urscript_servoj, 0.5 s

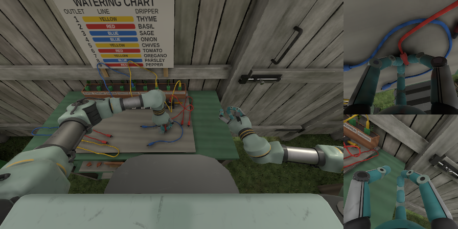R joints 51 72 -99 134 -18 -75 -141, 479 -300 161, 97 10 -22, 10 -100 -1, 17, tips 0 -34 147, 8 4 147, -6 3 146. L joints 66 22 -86 93 108 -100 -152, 444 47 21, -15 -10 -98, 30 -95 5, 8, tips 0 25 139, 6 1 138, -5 -2 139. Torso joints 425. Base. Head 0 53. Camera 100 -2 632, 60 0 -80, 0 -100 0
servoj([0.8962, 1.2516, -1.7248, 2.3433, -0.3169, -1.3107, -2.4534]) # right
rq_move(224) # right
set_thumb([0.000, -0.034, 0.147]) # right
set_index([0.008, 0.004, 0.147]) # right
set_middle([-0.006, 0.003, 0.146]) # right
servoj([1.1489, 0.3839, -1.5071, 1.6288, 1.8805, -1.7409, -2.6448]) # left
rq_move(240) # left
set_thumb([0.000, 0.025, 0.139]) # left
set_index([0.006, 0.001, 0.138]) # left
set_middle([-0.005, -0.002, 0.139]) # left
set_torso([0.425])
set_base([0.000, 0.000, 0.0000])
set_head([-0.0016, 0.9207])

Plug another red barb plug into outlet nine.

rq_move(226) # right
set_thumb([0.000, -0.034, 0.146]) # right
set_index([0.007, 0.004, 0.147]) # right
set_middle([-0.005, 0.003, 0.145]) # right
servoj([1.1489, 0.3834, -1.5071, 1.6274, 1.8811, -1.7412, -2.6456]) # left
rq_move(243) # left
set_thumb([0.000, 0.022, 0.140]) # left
set_index([0.006, -0.003, 0.146]) # left
set_middle([-0.006, -0.003, 0.145]) # left
set_base([0.000, 0.000, -0.0003])
set_head([-0.0004, 0.9202])
